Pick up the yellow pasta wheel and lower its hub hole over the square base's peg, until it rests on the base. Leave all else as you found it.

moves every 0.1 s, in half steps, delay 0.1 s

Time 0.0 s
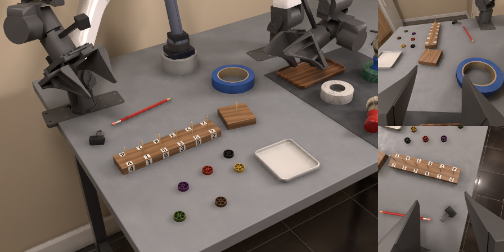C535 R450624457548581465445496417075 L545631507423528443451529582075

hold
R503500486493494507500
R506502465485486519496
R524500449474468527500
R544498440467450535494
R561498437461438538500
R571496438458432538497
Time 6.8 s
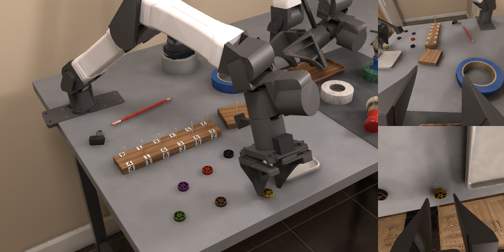C535 R530656411519592464588500547040 L545631507423528443451529582075

R494544497
hold
R494536497504498504479
R496526499503498503500
R499516501503500503500
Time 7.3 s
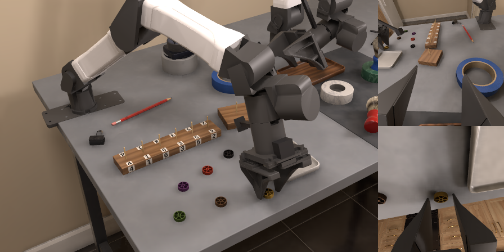C535 R530657411518592465588500547026 L545631507423528443451529582075

R499514501503500503496
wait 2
R499468510503496500500
R498426520503492497500
R496398538501490496500
R495380557498488493500
R499370574494490489500
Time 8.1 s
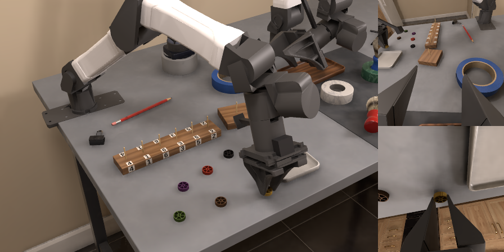C535 R530655412518592466588500548020 L545631507423528443451529582075

R505372593487492485500
R498396615490494487500
R492428623491496489500
R488454622493496490500
R484470621493498490500
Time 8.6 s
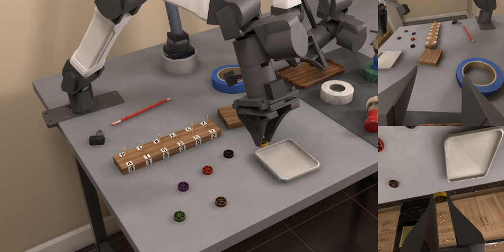C535 R528637429525590465584498554020 L545631507423528443451529582075

R485474619493498487500
R491472622491498486500
R494474625493498485500
R497478625494498483500
R498488617494498483500
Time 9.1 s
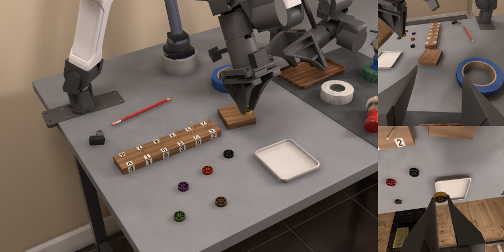C535 R524636454527590467580498559020 L545631507423528443451529582075

R496498605495498485500
R499508576494502486500
R499512547
R502512524496504490500
R503506511497502494500
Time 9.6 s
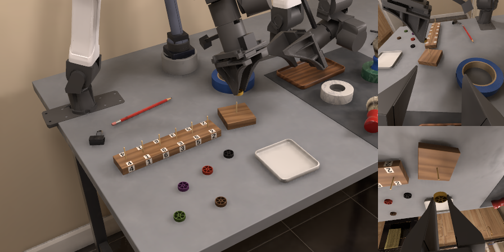C535 R522638474531590468577496564020 L545631507423528443451529582075

R507496504
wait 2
R507512498500512500500
R506530494500522503500
R506534494501524504500
hold
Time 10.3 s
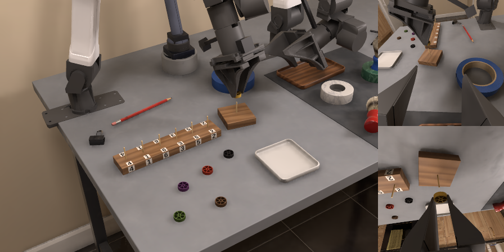C535 R521640475530590468578496562020 L545631507423528443451529582075

R504516496501512501500
R504496499500504497500
R506490500
R506490500
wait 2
R503508500501500501500
R500522500502500507500
R500530500
R499534501502500510500
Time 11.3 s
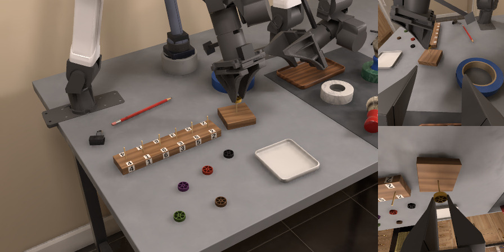C535 R521644475526591467582497557020 L545631507423528443451529582075

R499532501502500510500
R500526500
R501514501501500504500
R503504500500500500500
R504500501
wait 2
R507516501501500501500
R508530500501500504500
R510542501502500507500
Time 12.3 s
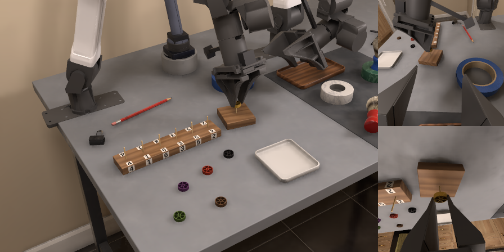C535 R521647475523592468582499557020 L545631507423528443451529582075

R508550500
R508546500502500507500
R511536500
hold
hold
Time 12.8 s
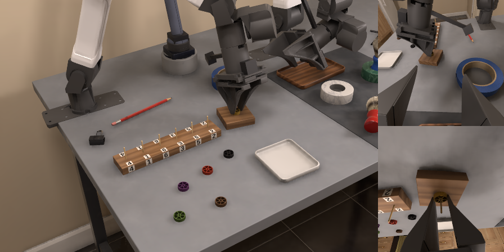C535 R520652476519593468582503557020 L545631507423528443451529582075

R511498500499500496500
R513474501498500490510
R514470503498500490506
R510466504
R493450504500500500500
R476424508502500507516
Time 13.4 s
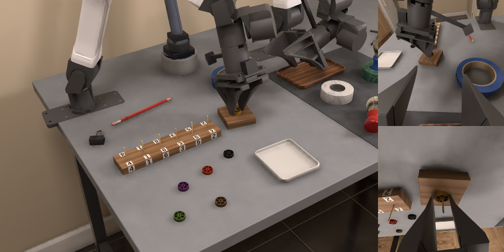C535 R520652476519593468582502557026 L545631507423528443451529582075

R475382509501500504500
R473350510500500497525
R452354518
R427378524499500499504
R410416527
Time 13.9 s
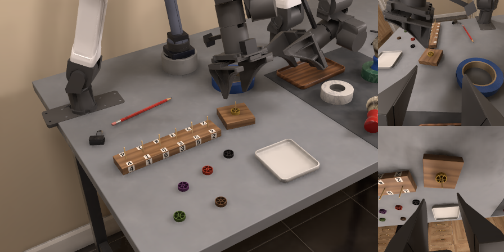C535 R519637475520593468582502558051 L545631507423528443451529582075

R414450523502502507500
R432478515
hold
R468500508
hold
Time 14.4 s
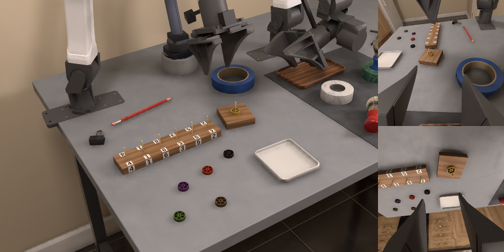C535 R509626478521593469581502558055 L545631507423528443451529582075

hold
hold
hold
hold
hold
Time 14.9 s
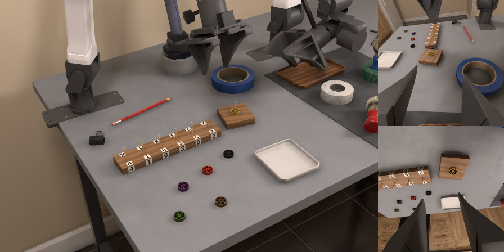C535 R508626478520593469582502558055 L545631507423528443451529582075

hold
hold
hold
hold
hold
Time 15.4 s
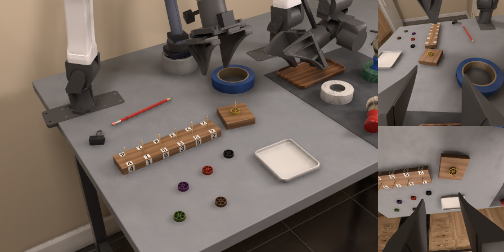C535 R508626478520593469582502558055 L545631507423528443451529582075

done
